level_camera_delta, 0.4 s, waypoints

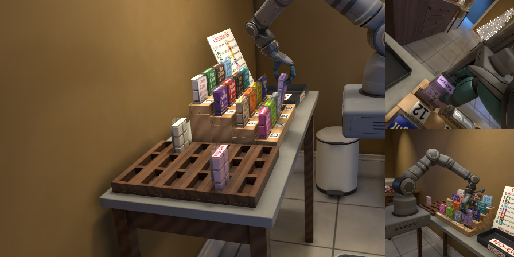R 296 333 1434, -9 99 14, 93 13 -35, 20, tips 12 23 105, 18 56 105, 3 56 105. Base. Camera 1259, -3 32 95, 100 10 0

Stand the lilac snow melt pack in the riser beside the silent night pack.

R499509503501501500485t501513497i499492497m500495498 B500500500
